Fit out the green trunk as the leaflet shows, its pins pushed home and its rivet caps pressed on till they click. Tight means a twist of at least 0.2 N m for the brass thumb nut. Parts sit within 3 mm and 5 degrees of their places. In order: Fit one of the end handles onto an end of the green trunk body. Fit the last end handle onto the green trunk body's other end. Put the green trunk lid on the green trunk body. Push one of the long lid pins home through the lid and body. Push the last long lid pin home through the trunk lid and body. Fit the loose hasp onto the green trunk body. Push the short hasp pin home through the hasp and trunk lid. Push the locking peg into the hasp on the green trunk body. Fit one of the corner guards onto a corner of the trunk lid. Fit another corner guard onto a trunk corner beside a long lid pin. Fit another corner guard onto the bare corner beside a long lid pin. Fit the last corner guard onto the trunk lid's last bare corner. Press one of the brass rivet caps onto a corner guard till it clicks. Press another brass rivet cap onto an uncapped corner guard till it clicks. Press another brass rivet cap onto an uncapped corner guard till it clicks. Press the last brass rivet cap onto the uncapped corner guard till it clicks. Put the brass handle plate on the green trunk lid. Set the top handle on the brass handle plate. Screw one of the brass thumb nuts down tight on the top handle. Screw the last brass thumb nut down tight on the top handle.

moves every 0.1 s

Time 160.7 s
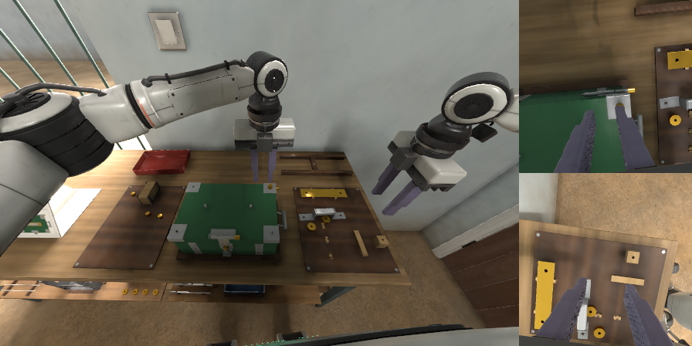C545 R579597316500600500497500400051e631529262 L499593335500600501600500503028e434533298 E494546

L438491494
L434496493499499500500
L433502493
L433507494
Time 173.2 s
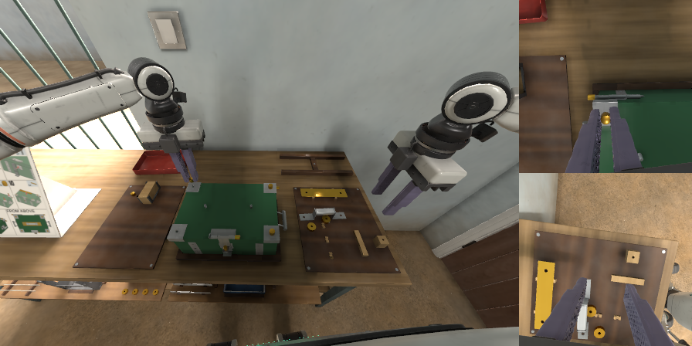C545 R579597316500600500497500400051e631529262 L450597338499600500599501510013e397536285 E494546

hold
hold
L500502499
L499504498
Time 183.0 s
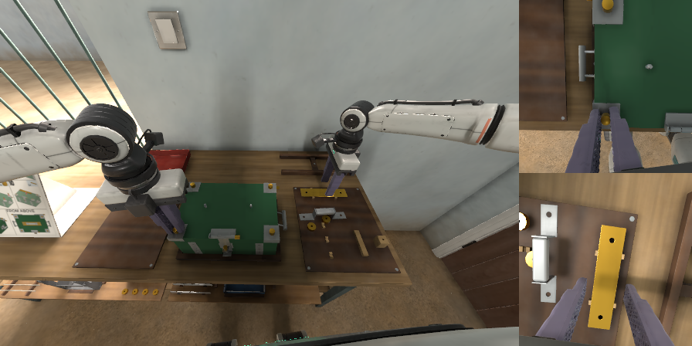C545 R559621349500600500502500600051e607533295 L449602301500600500599500514013e380540271 E494546

L500509500
L500509500
L500509500
hold
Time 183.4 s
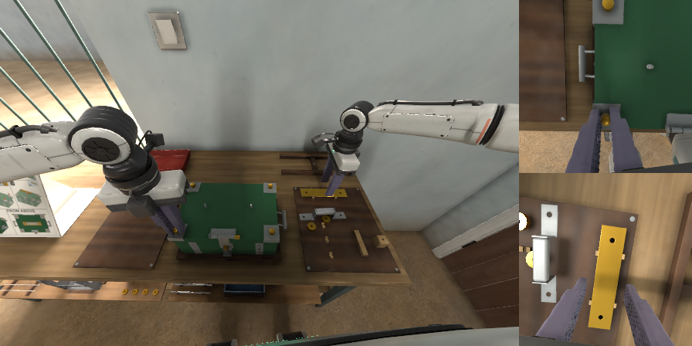C545 R559621349500600500502500600051e606533295 L449603302500600500599500514013e380539271 E494546

hold
R498508501
R497515501
R498518500 L500504500
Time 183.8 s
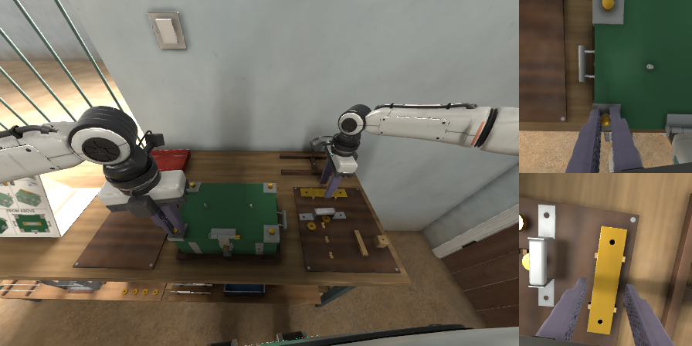C545 R558624349500600500502500600051e606535295 L449603302500600500599500514013e380539271 E494546

R499515500500500500460 L500501500499500500515
R500510500500500500460 L500500500
R500503501501500500460
R500500500501499500461
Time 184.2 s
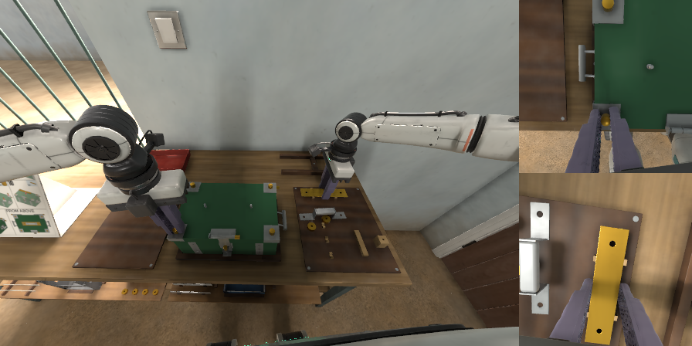C545 R558629349500600500503500600035e605537296 L449603301500600499599500514013e380539271 E494546

hold
hold
R500498500 L500498500
R499488500 L499490500
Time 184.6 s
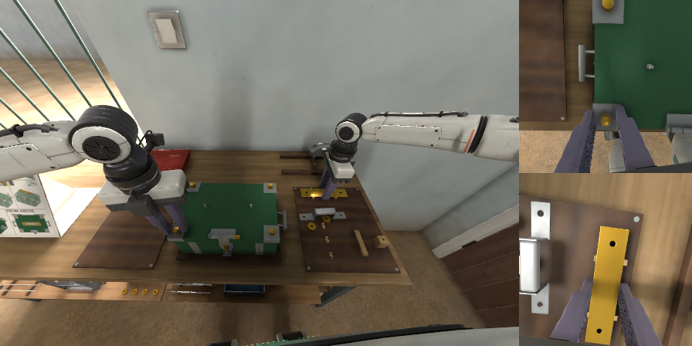C545 R558629348500600500502500600035e606537295 L449602301500600499599500514028e380539271 E494546

R497476500 L497483501
R491463496e500483499 L487482504
R482454492e497478500 L474486508
R468453488e491477503 L459491512
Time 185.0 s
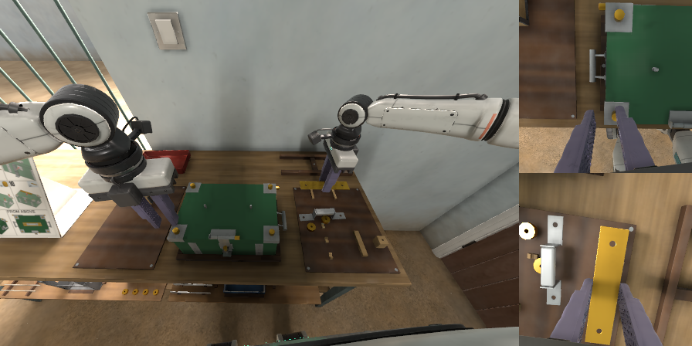C545 R554614347500600501502499600035e606530295 L443596303500600500599500514028e377536267 E494546

R458459484499500500500e484479507 L449495514
R451466481e477482511 L444498516
R447473479e472484513 L443501516
R445480478e467486514 L445503515
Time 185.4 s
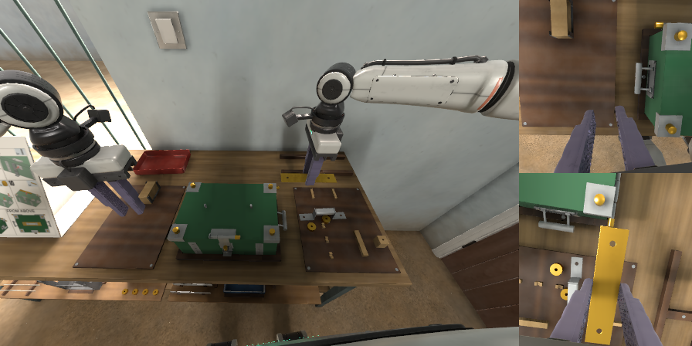C545 R534599339500600501502499600035e596522299 L420595310501600499599499514028e370537255 E494546

R443484478e463488514 L450505514
R442488477e460490513 L462506511
R441491477e457491511 L475505507
R442495477e453495510 L488503503
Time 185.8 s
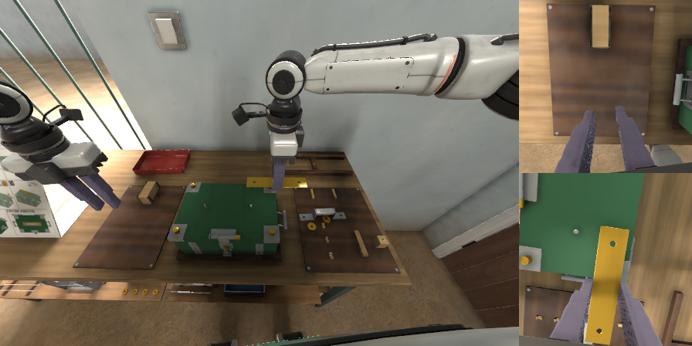C545 R508593329501600500502500600035e579517305 L403597314501600499599499514028e367538249 E494546

R442499477e452497507 L496501501
R444505478e452501505
R449509480e456503502
R463513486
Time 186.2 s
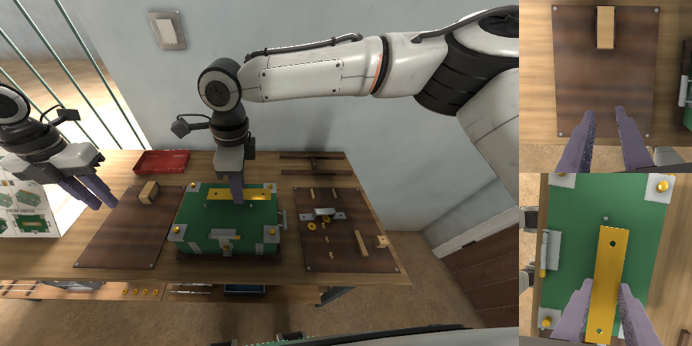C545 R484594320501600500502500600035e557517307 L402597315500600499599500514028e367538249 E494546

R478514492
R491509497
hold
hold
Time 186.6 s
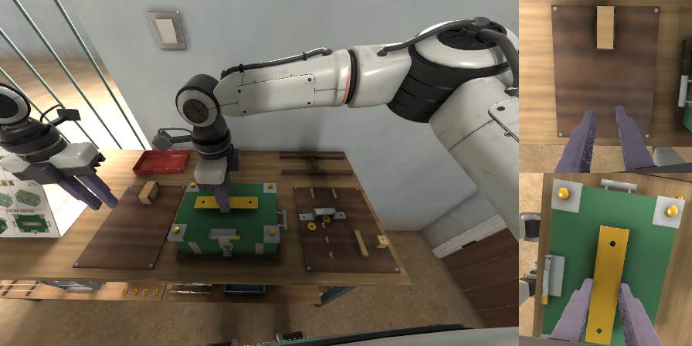C545 R478598318500600500502500600035e552519307 L402597315500600499599500514028e367538249 E494546

hold
R500500500
R500502500
R501504500
R501505500499501500500
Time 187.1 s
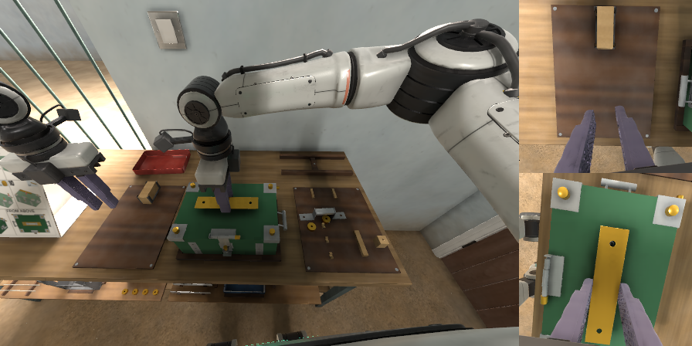C545 R479599318500600500502500600035e552519307 L402597315500600499599500514028e367538249 E494546

R500505500
R500505500
R500505499
R500506499
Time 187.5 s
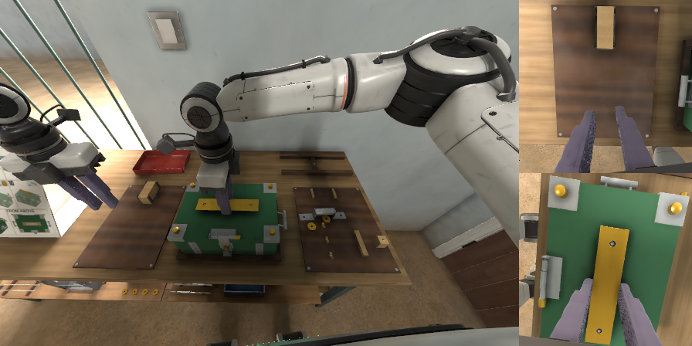C545 R479601317500600499503501600035e552521308 L402597315500600499599500514028e367538249 E494546

R500506500
R500505500
R500504500
hold
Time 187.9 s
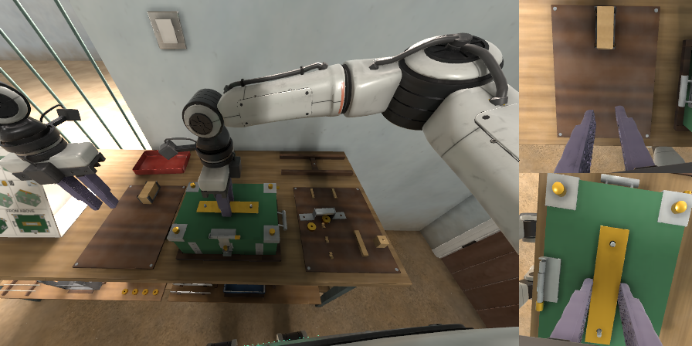C545 R479604317500600499503501600035e552522308 L402597315500600499599500514028e367538249 E494546

R500501500
hold
hold
R500501500500500501515
hold
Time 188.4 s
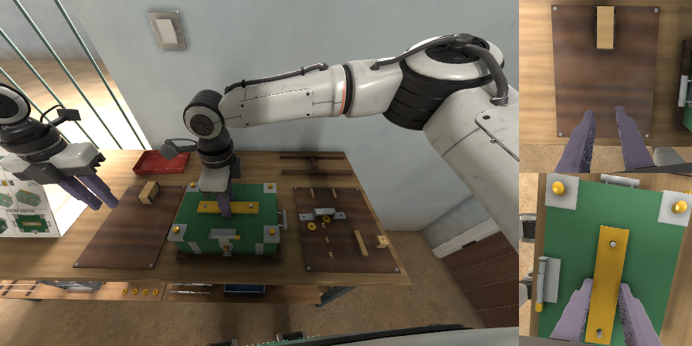C545 R479604317499600500503500600035e552522308 L402597315500600499599500514028e367538249 E494546

R500501500500500500500
hold
hold
hold
R501496500
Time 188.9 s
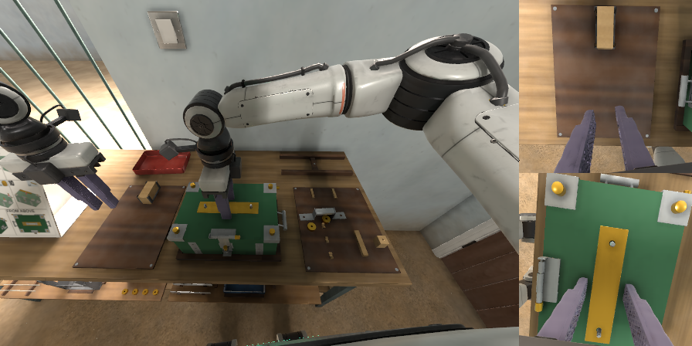C545 R479604318500600500503500600050e552522308 L402597315500600499599500514028e367538249 E494546

R502486500
R511479502500500500488
R526481503500499500500e525486498
R541487505e540488497
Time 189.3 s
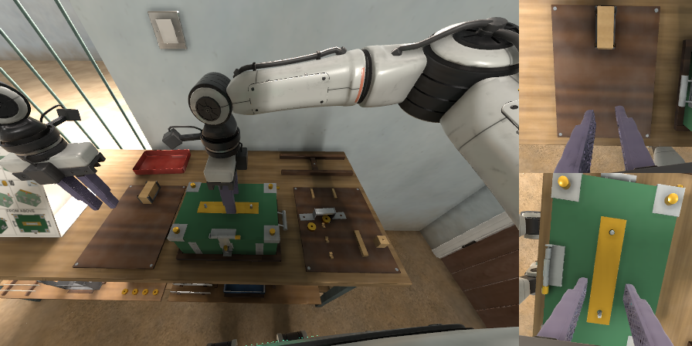C545 R484597318500600500502500600050e558518307 L402597315500600499599500514028e368538249 E494546

R553494506500499500500e551494495
R560500507e556499492
R562505507499498499500
R561509507
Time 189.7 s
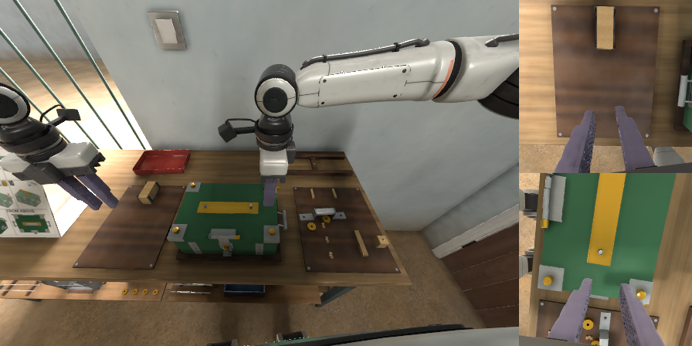C545 R509596321499600500500500600038e582517304 L402597315500600499599500514028e367538249 E494546

R561513507500498499500
R560516507500498499500e548511479
R559519507499498499500e543511477
R555523506e537512477
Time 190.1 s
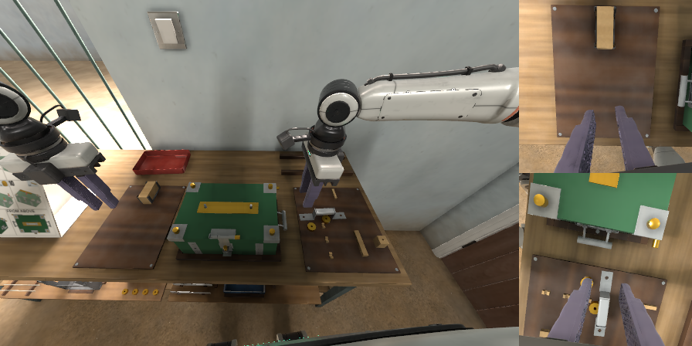C545 R535603324499600500497500600038e604523295 L402597315500600499599500514028e367538249 E494546

R550528505500499499500
R537529504
R521526503
R510517502
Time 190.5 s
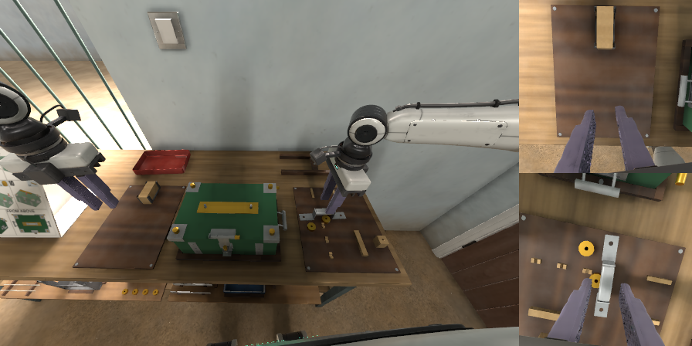C545 R551615325499600499496501600038e614529288 L402597315500600499599500514028e367538249 E494546

R503507501
R501502500
hold
hold
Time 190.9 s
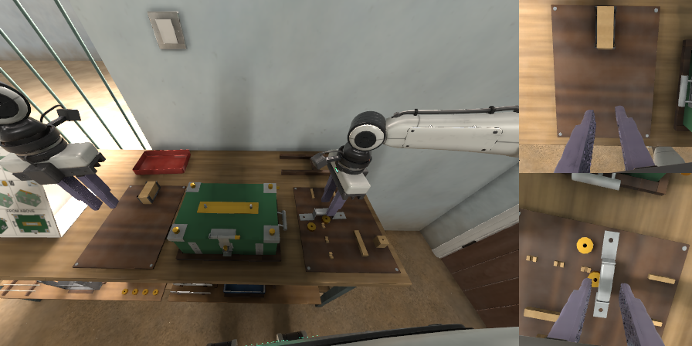C545 R552617326500600500496500600038e614530288 L402597315500600499599500514028e367538249 E494546

R499508500500499500500
R498517499
R498521499
R499519500501500500462
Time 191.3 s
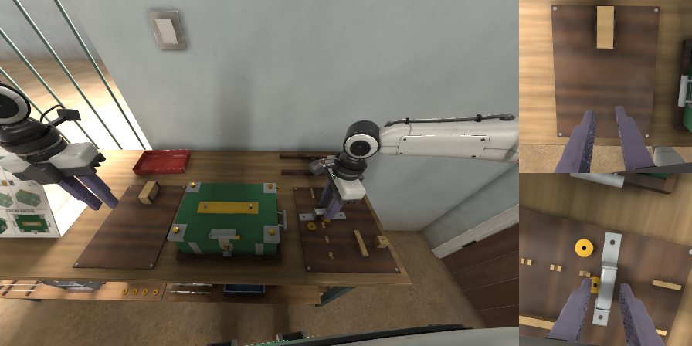C545 R552623325500600499495501600038e613532289 L402597315500600499599500514028e367538249 E494546

R500512501
hold
hold
hold
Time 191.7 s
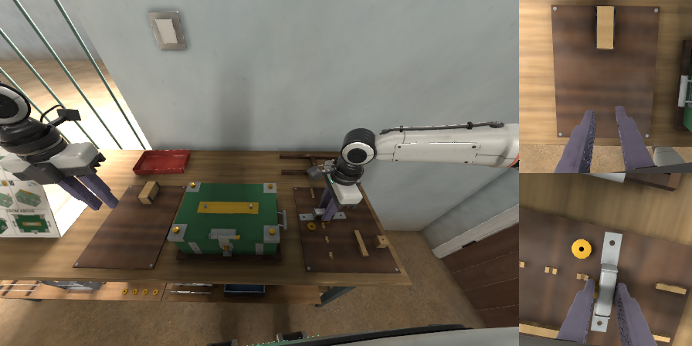C545 R552626326500600500495500600019e613534289 L402597315500600499599500514028e367538249 E494546

hold
R500498500
R500489500
R499477500e500487498
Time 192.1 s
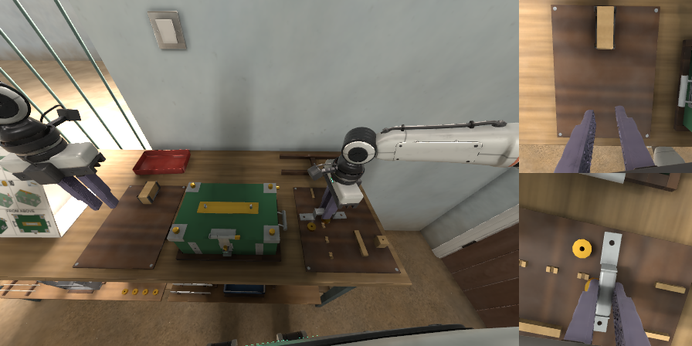C545 R552624325500600500495500600019e613533289 L402597315500600499599500514028e367538249 E494546

R494463499 L500500500
R487453498
R473450496499501500500
R459452495
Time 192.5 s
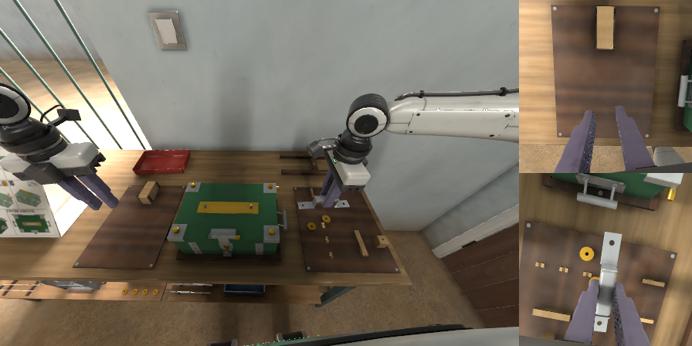C545 R545605325499600501496499600019e611525289 L402597315500600499599500514028e367538249 E494546

R448459494500502499500e462474522
R442467494e455476523
R437476493500502500500e449482523
R434483492499502501500e445486520
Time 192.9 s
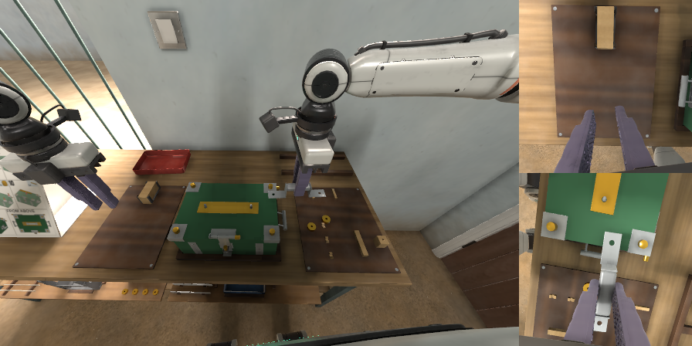C545 R521590322501600500499500600019e592515299 L402597315500600499599500514028e367538249 E494546

R433489492500502501500e442490517
R433494492e441495513
R435502493500501501500e441500509
R440509494e444505505
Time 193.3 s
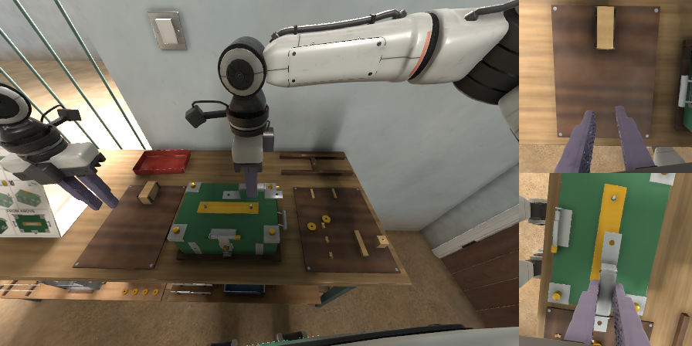C545 R492588319501600500501500600019e565512306 L402597315500600499599500514028e367538249 E494546

R456514496e459509503
R474516498501501501500e477509502
R489511500e491505501
R497504500
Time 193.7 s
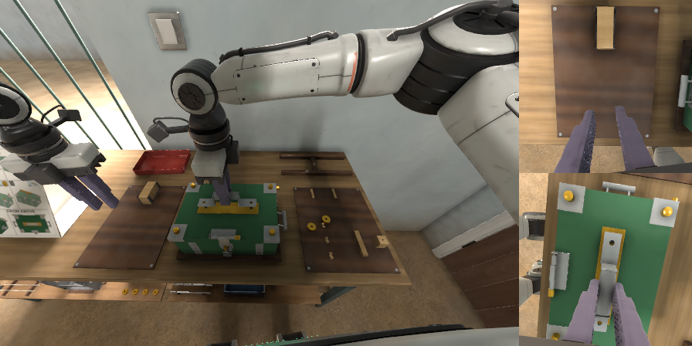C545 R479594317501600500502500600019e552516306 L402597315500600499599500514028e367538249 E494546

hold
hold
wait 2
R501501500
R501503501
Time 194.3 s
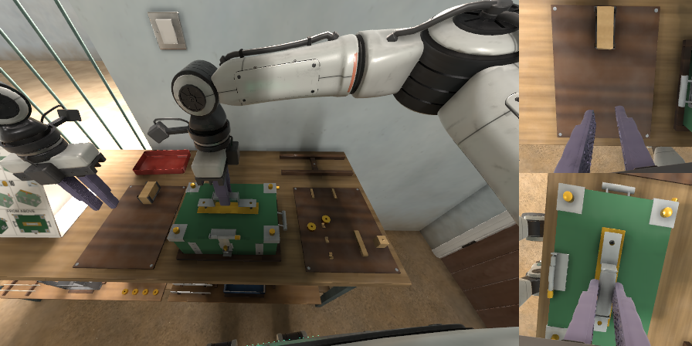C545 R479594317500600500502500600019e552516306 L402597315500600499599500514028e367538249 E494546

R501505501500500501500
R500506500
R500506500
R500505500
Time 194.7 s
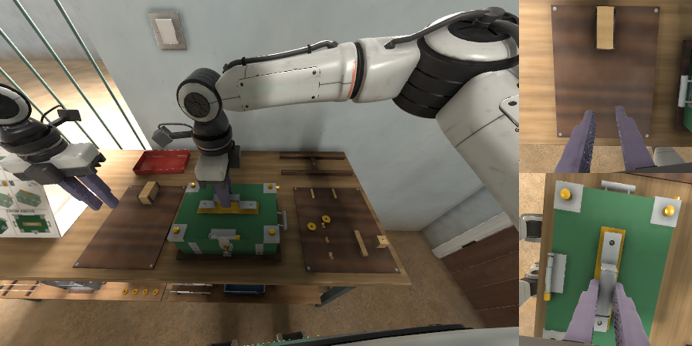C545 R479597318499600500502500600019e553517307 L402597315500600499599500514028e367538249 E494546

R500505500
R500506500
R500506500
R500505500
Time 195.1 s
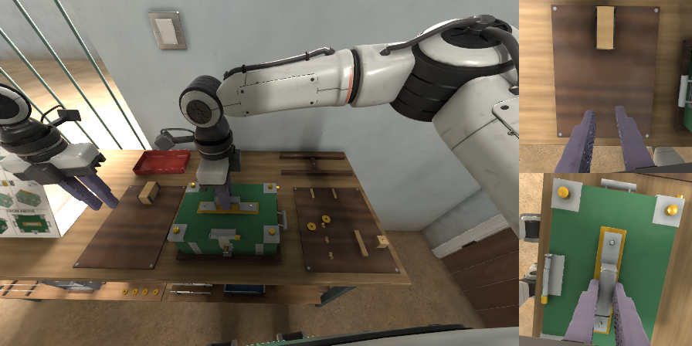C545 R479599318499600500502500600019e552518307 L402597315500600499599500514028e367538249 E494546

R500504500
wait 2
R500501500
R501500500500500500519
hold
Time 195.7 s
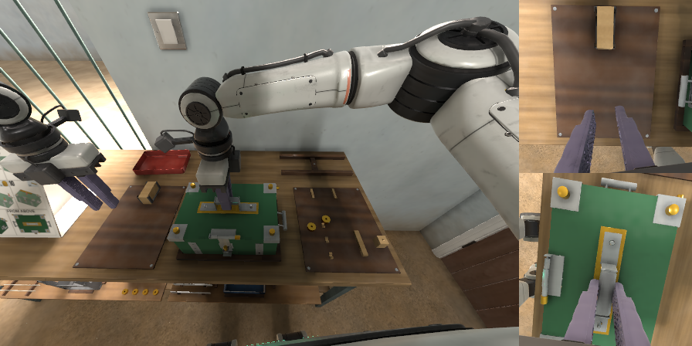C545 R479599318500600500502500600019e552519307 L402597315500600499599500514028e367538249 E494546

hold
R500500501
R500498501
R500488500
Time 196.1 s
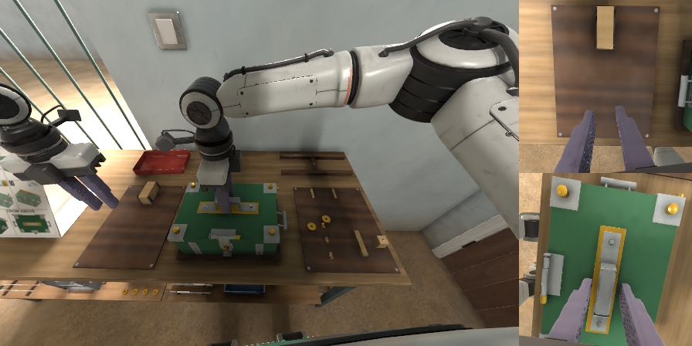C545 R479599318500600500502500600038e552519307 L402597315500600499599500514028e367538249 E494546

R502478500500499500504
R512478501500496500500e514487497
R526483501500493500500e528488497
R545494503500487500500e544496498
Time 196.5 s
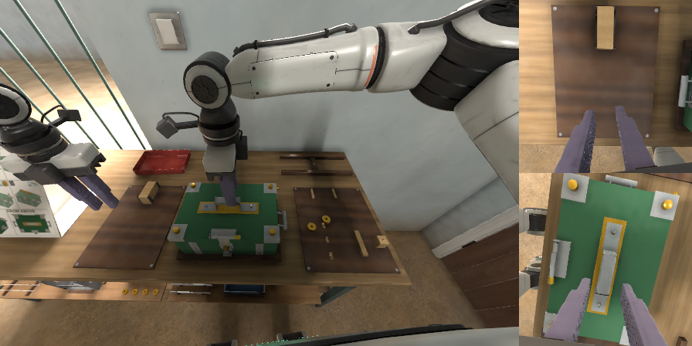C545 R485591318500600500496500600042e559514306 L402597315500600499599500514028e368538249 E494546

R558504504500481500500e557504497
R565512504500474500500e561511494
R565517504500467499500e560514489
R564521504500463499500e556519485
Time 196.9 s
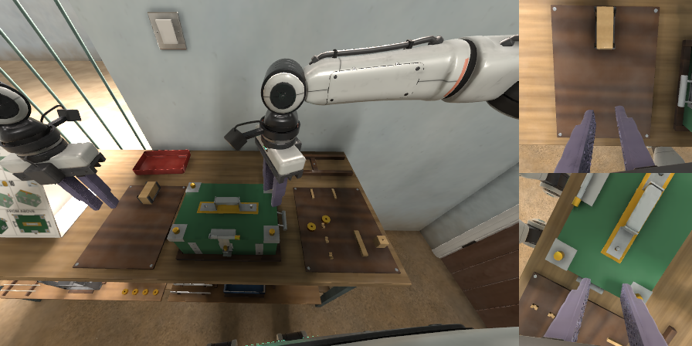C545 R511595320499600501459499591042e585518303 L402597315500600499599500514028e367538249 E494546

R564524504499461499500e555520480
R563528504499463499500e549520477
R560531503500467499500
R555535503500473499500
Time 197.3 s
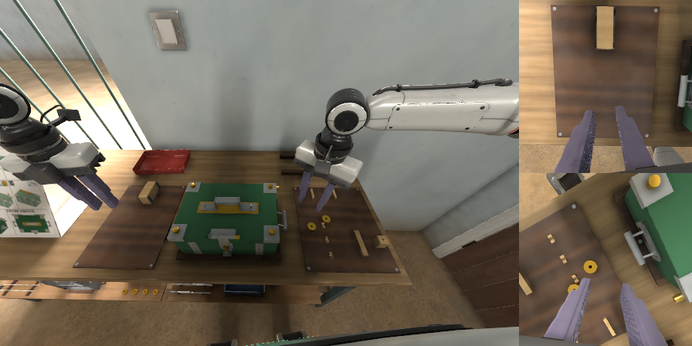C545 R538606321499600500418499557042e608527293 L402597315500600499599500514028e367538249 E494546

R548537503500479499500
R532534502500486499500
R517527501501492499500
R506514501
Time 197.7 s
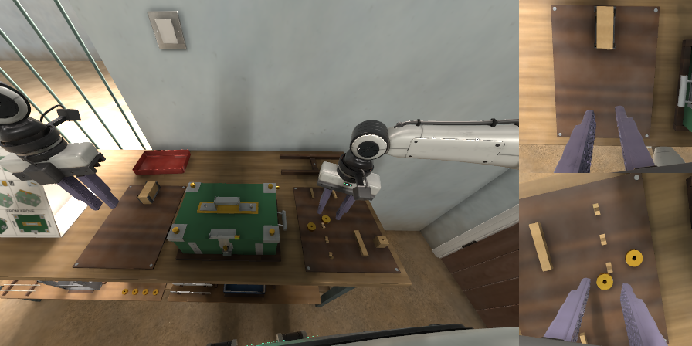C545 R553621322500600500407500536042e616534286 L402597315500600499599500514028e367538249 E494546

R501504500
R500500500
hold
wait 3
R500500501
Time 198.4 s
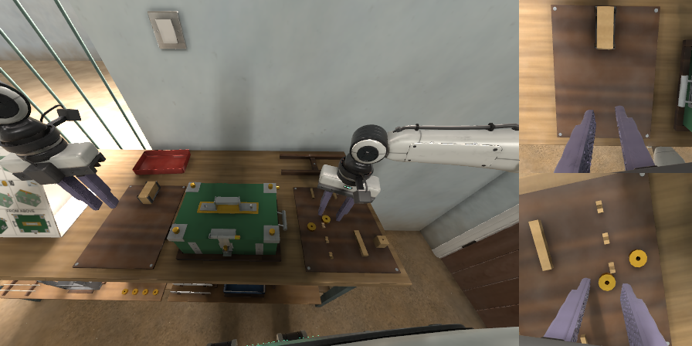C545 R554622322500600500407500536042e617535286 L402597315500600499599500514028e367538249 E494546

hold
hold
hold
R498507498499503500500e497499503
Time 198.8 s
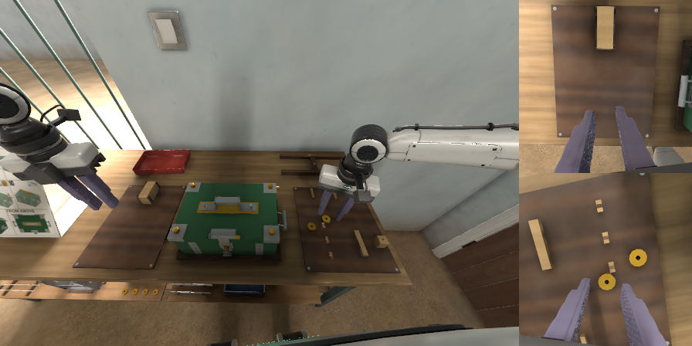C545 R554622322500600500407500537042e616535286 L402597315500600499599500514028e367538249 E494546

R497514497499505500500
R498517499500504500500
R500516500500502500460
R499510500500500500460
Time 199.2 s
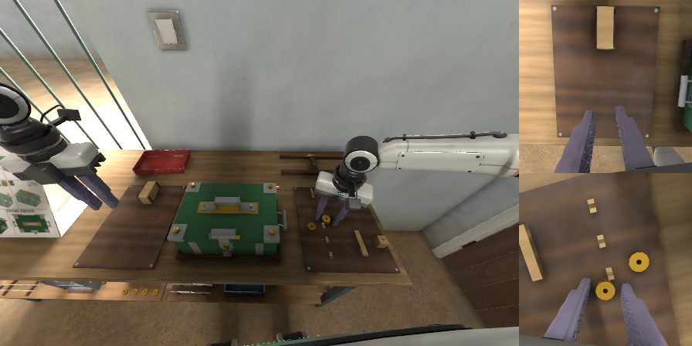C545 R553629321500600499409500541042e615537287 L402597315500600499599500514028e367538249 E494546

R500503500500500500460
R500500500501500500466
hold
R500500500500500500500
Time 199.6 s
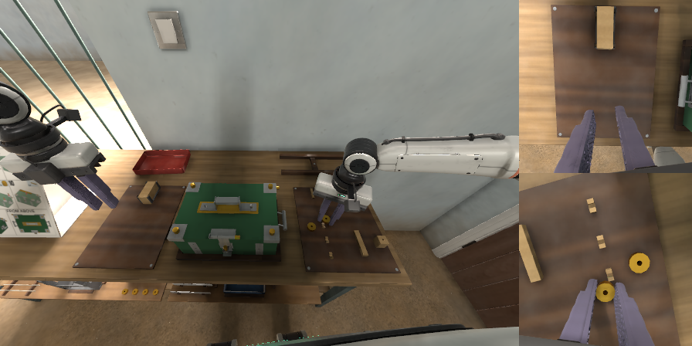C545 R553629321500600500409500541024e615537287 L402597315500600499599500514028e367538249 E494546

R500498500
R500488500500499500500
R498476500500497500500
R489462499500493500500
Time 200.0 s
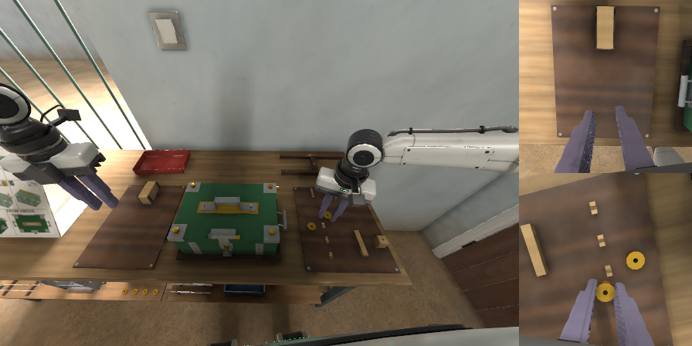C545 R552622321500600500408500538024e615535287 L402597315500600499599500514028e367538249 E494546

R480453498499488500500e490478507
R466452498499482500500
R455456498500477500500
R447463497500473499500
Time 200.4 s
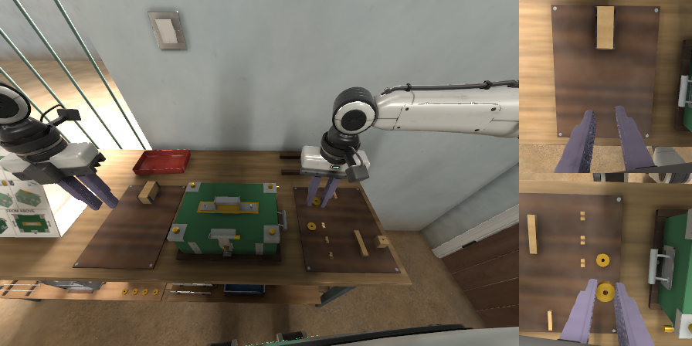C545 R536602321500600500400500509024e607526293 L402597315500600499599500514028e367538249 E494546

R442470496500469500500
R439476496500465501500e450486524
R438480496500462501500e446488521
R436484497500463501500e443493518
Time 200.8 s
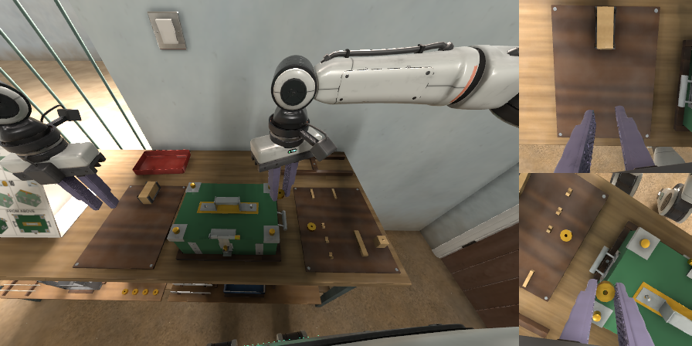C545 R509592319501600500410501457024e585520304 L402597315500600499599500514028e367538249 E494546

R436489496500465500500e441498514
R435493496500469501500e439500509
R435496497500473501500e439502504
R438501497501478501500e440504499
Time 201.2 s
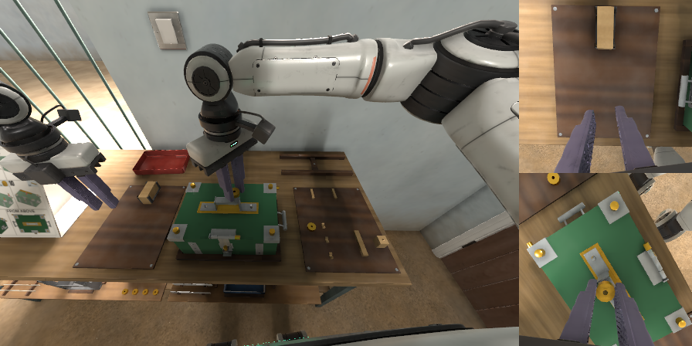C545 R481589317502600499438500422024e558520308 L402597315500600499599500514028e367538249 E494546

R442506497501484501500e445507495
R458511499501489501500
R475513500501493501500
R489510501
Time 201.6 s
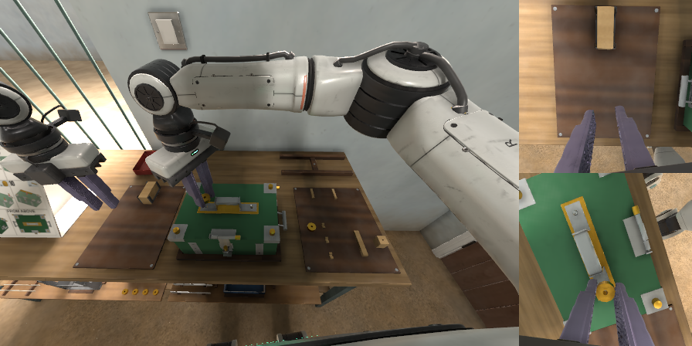C545 R465594316501600500451500413024e539524306 L402597315500600499599500514028e367538249 E494546

hold
hold
hold
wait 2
R501500500
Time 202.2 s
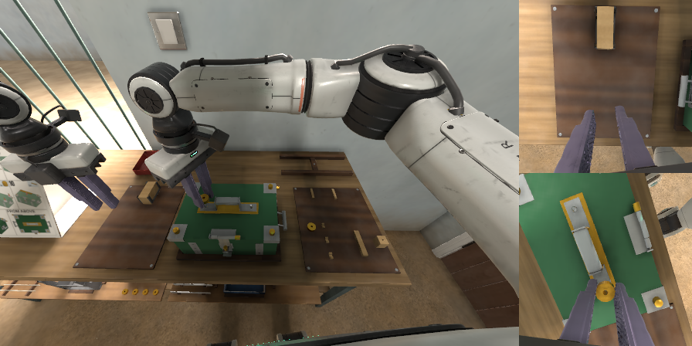C545 R465594317501600500450500413024e539524306 L402597315500600499599500514028e367538249 E494546

hold
hold
hold
R500501500
R499503501500500501500
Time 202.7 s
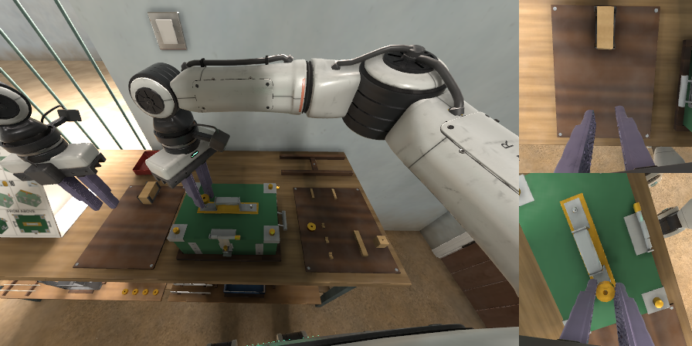C545 R465595317501600500450500413024e539524306 L402597315500600499599500514028e367538249 E494546

R498505501
R498505501
R497505501
R497505502
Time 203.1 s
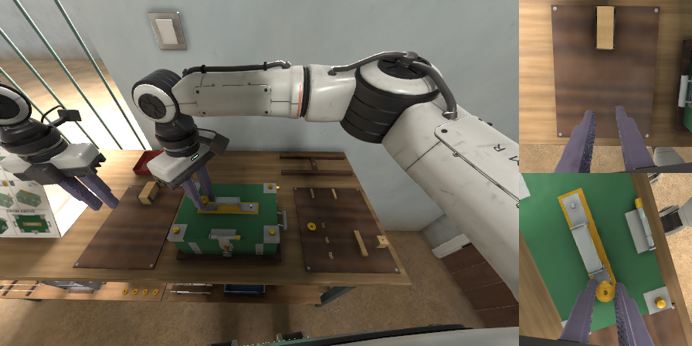C545 R464597317500600500450500413024e538526306 L402597315500600499599500514028e367538249 E494546

R498505502
R499504501
R499504501
R499505500
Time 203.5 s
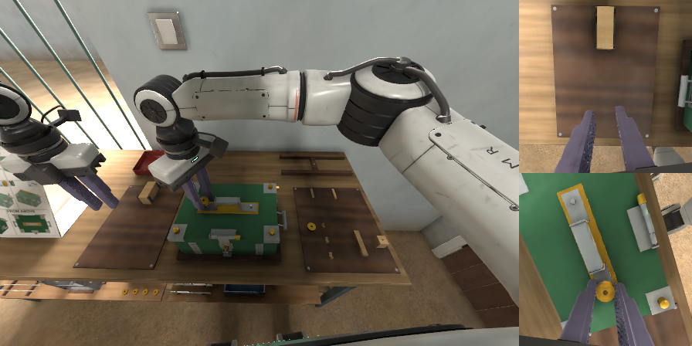C545 R463599318500600500450500413024e537527306 L402597315500600499599500514028e367538249 E494546

R500506500
R500506500
R500505500
R500505500
